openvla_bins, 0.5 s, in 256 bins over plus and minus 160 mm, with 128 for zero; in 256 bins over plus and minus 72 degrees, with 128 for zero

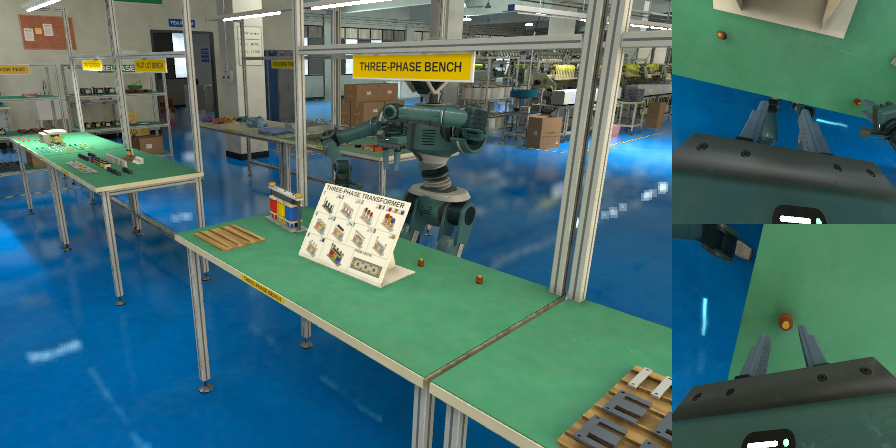R 28 -53 2300, 0 95 31, -25 30 -92, 40. L 211 -219 1950, 0 95 30, -66 -22 72, 43. Base. Camera 1506, 0 -95 -30

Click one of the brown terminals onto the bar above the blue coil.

129 141 129 128 129 128 92 128 128 128 128 128 128 100 128 128 128
